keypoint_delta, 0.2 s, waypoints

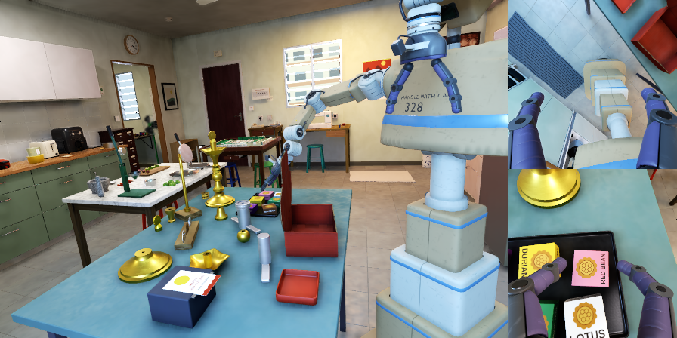R 27 411 1373, -55 79 28, 46 0 89, 67, tips 0 -43 146, 0 41 146. L 361 45 650, 0 100 0, -49 0 87, 126, tips 0 75 146, 0 -74 147. Base. Camera 1277, -2 23 97, 100 9 0

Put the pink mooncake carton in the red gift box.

R500519500501499504497499496t500501500i500499500 L500500500500500500500500500 B500500501
